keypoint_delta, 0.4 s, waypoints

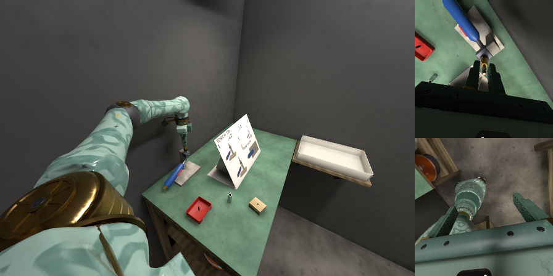R 386 268 -101, 0 100 0, 67 0 -74, 110. L -122 431 651, 2 100 0, -2 0 100, 17. Base. Head 48 31. Camera 1505, 0 52 85, 100 0 0

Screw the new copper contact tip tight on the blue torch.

R500500500 L499500500500500484500500518 B500500500
